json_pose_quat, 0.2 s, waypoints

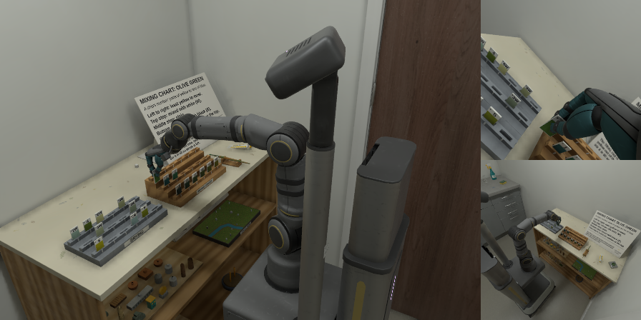R 508 28 942, 11 0 -99, 99 0 11, 0, tips 12 36 104, 18 44 106, 5 46 105. Base. Camera -280 794 1535, 47 -75 -46, -86 -51 -3
{"arm": {"position": [0.508, 0.028, 0.942], "rotation": [0.040, 0.706, 0.706, 0.041], "gripper": 0.000, "thumb": [0.012, 0.036, 0.104], "index": [0.018, 0.044, 0.106], "middle": [0.005, 0.046, 0.105]}, "base": [0.000, 0.000, 0.000]}

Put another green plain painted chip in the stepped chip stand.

{"arm": {"position": [0.521, -0.039, 0.963], "thumb": [0.018, 0.070, 0.082], "index": [0.015, 0.019, 0.092], "middle": [0.004, 0.034, 0.098]}, "base": [0.000, 0.001, 0.000]}
